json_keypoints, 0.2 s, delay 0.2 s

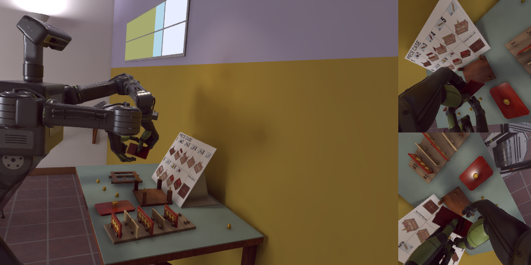R 398 102 235, 83 45 -33, -28 -18 -94, 63, tips 15 8 125, 24 86 126, 6 86 125, -10 41 66, -21 40 59. L 425 87 237, -43 2 -90, -81 -46 37, 1, tips 14 -38 125, 21 -54 126, 3 -54 126, -10 -41 66, -22 -39 60. Base. Camera 389 -1193 535, 21 97 -15, 98 -20 10
{"right": {"points": [298.3, 47.7, 275.4, 409.3, 109.3, 274.2, 385.9, 94.1, 196.2], "thumb": [15.1, 7.9, 124.6], "index": [24.2, 86.0, 125.6], "middle": [6.3, 85.5, 125.3], "ring": [-9.9, 40.9, 65.6], "little": [-21.2, 39.7, 59.0]}, "left": {"points": [476.6, 84.3, 345.8, 416.7, 82.1, 241.3, 433.9, 91.8, 233.4], "thumb": [14.5, -37.5, 124.8], "index": [21.4, -54.0, 125.9], "middle": [3.4, -53.7, 126.1], "ring": [-9.6, -40.6, 65.6], "little": [-21.6, -38.8, 59.6]}, "base": [0.0, 0.0, 0.000]}

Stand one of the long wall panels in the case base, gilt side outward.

{"right": {"points": [269.3, 31.7, 286.3, 380.5, 93.2, 285.6, 356.9, 78.0, 206.6], "thumb": [14.8, 7.6, 124.6], "index": [24.2, 86.6, 125.6], "middle": [6.2, 86.1, 125.3], "ring": [-9.9, 40.1, 65.7], "little": [-21.6, 38.7, 59.6]}, "left": {"points": [476.4, 84.3, 345.9, 417.1, 82.4, 241.1, 433.3, 91.6, 233.7], "thumb": [13.7, -49.8, 120.6], "index": [20.7, -46.6, 123.2], "middle": [3.9, -48.4, 123.6], "ring": [-9.7, -40.6, 65.7], "little": [-21.5, -38.7, 59.6]}, "base": [0.0, 0.1, 0.000]}
